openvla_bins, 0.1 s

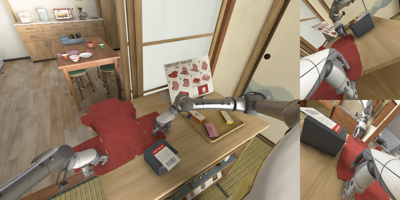R 61 198 833, -14 83 54, -89 14 -44, 22, tips 15 24 122, 17 79 124, 7 47 81, -11 43 72. L -243 317 671, 9 73 67, -74 51 -45, 24, tips 15 -23 122, 17 -79 124, 6 -47 81, -11 -43 72. Base. Camera 667, 1 -80 -60

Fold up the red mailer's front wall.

124 118 125 130 127 127 77 127 125 130 127 131 130 128 128 128 128 128 128 127 128 128 130 118 120 59 128 128 128 128 128 128 128 128 128 128 128 128 128 128 128
